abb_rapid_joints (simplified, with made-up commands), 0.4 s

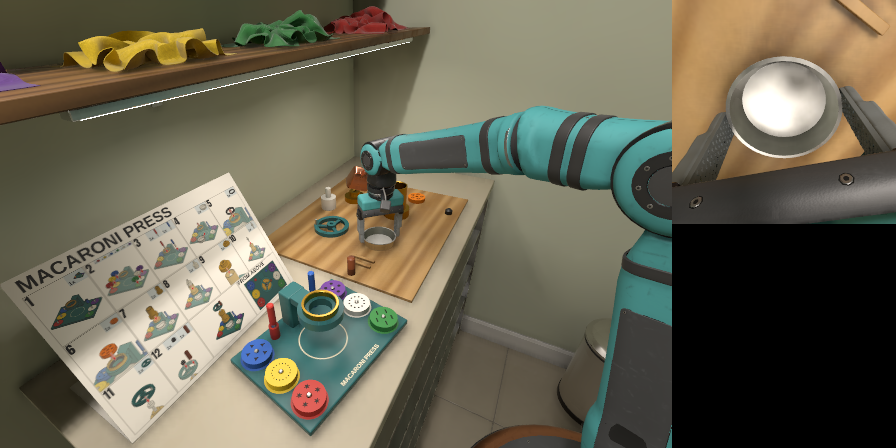R joints 32 6 103 0 70 17, 608 -340 37, 0 0 -100, 75 66 0, 91. Camera 337 404 559, 41 -75 -52, -89 -46 -4
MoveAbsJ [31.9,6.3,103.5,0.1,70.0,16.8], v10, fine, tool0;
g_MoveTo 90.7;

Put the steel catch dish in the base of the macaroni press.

MoveAbsJ [31.8,6.0,102.5,0.0,71.4,16.8], v20, fine, tool0;
g_MoveTo 80.7;
